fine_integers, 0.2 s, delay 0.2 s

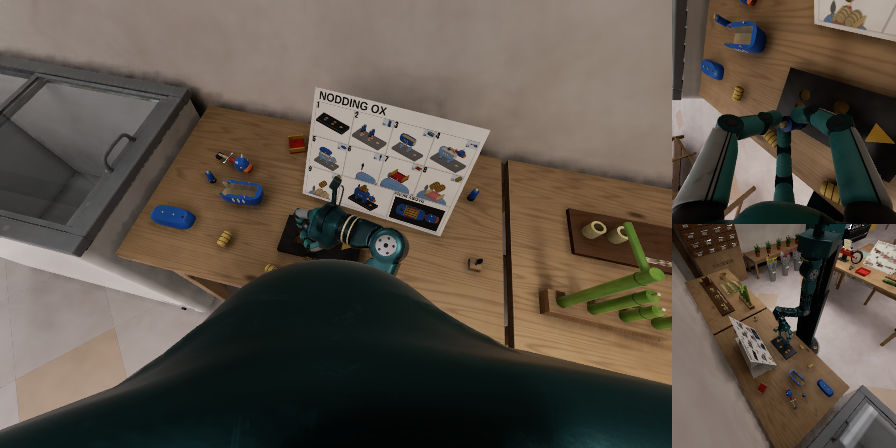R 408 44 114, 39 52 -76, -41 -65 -64, 14, tips 0 -12 150, 16 9 152, -14 8 152. Base. Head -5 63. Camera 93 -5 742, 45 -4 -89, -8 -100 0
40844,4381,11400,-23611,7080,-3079,1445,0,-1162,14991,1582,914,15177,-1445,834,15174,0,0,0,-807,10998

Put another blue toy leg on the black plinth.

42148,6983,7518,-22987,5837,-2451,33,0,-928,14849,485,415,14606,-340,331,14586,1,0,0,-807,10998
